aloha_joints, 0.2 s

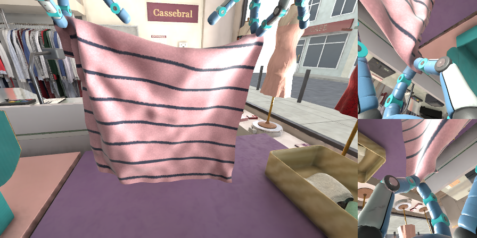R joints 96 70 -69 114 94 -88 65, 461 -236 1268, 34 1 -94, 94 1 34, 0, tips 0 -5 121, 96 0 108, 0 9 122, -96 0 108. L joints 97 43 -62 103 86 -99 80, 464 94 1272, 35 1 -94, -94 0 -35, 0, tips 0 3 120, 91 0 113, 0 -10 122, -96 0 109. Torso joints 590. Base. Head -12 22. Camera 167 -19 1222, 91 -19 -38, -21 -98 0
[1.688, 0.744, -1.075, 1.801, 1.500, -1.732, 1.402, 0.00, 0.000, 0.003, 0.120, 0.091, 0.000, 0.113, 0.000, -0.010, 0.122, -0.096, 0.000, 0.109, 1.676, 1.218, -1.203, 1.985, 1.640, -1.533, 1.133, 0.00, 0.000, -0.005, 0.121, 0.096, 0.000, 0.108, 0.000, 0.009, 0.122, -0.096, 0.000, 0.108, 0.590, 0.000, 0.000, 0.000, -0.210, 0.385]

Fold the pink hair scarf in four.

[1.679, 0.748, -1.076, 1.802, 1.491, -1.726, 1.442, 0.00, 0.000, -0.002, 0.117, 0.094, 0.000, 0.111, 0.000, 0.000, 0.117, -0.097, 0.000, 0.109, 1.670, 1.214, -1.206, 1.976, 1.632, -1.529, 1.127, 0.00, 0.000, 0.002, 0.117, 0.097, 0.000, 0.109, 0.000, -0.002, 0.117, -0.097, 0.000, 0.108, 0.590, 0.000, 0.000, 0.000, -0.209, 0.385]
